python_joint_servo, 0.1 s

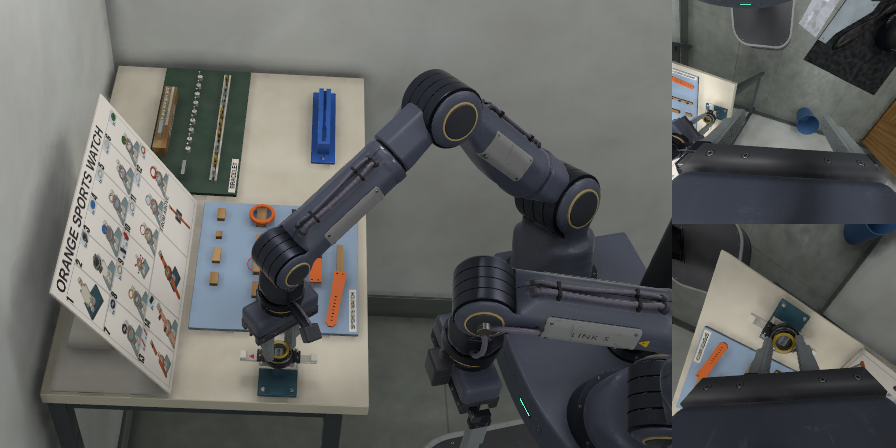R joints -19 49 -7 75 -16 62 91, 558 -88 81, 0 0 -100, 92 38 0, 32. L joints -20 8 0 86 -19 93 19, 400 198 321, 0 0 -100, 0 100 0, 110. Torso joints 540. Base. Camera 763 766 1384, -21 -63 -75, -97 25 6
right.servo_j([-0.340, 0.853, -0.116, 1.309, -0.284, 1.087, 1.583])
right.gripper.move(0.032)
left.servo_j([-0.344, 0.137, -0.008, 1.505, -0.329, 1.617, 0.340])
left.gripper.move(0.110)
torso.move(0.540)
base.move(0.000, 0.000, 0.000)

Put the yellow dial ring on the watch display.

right.servo_j([-0.339, 0.859, -0.116, 1.308, -0.284, 1.081, 1.583])
right.gripper.move(0.029)
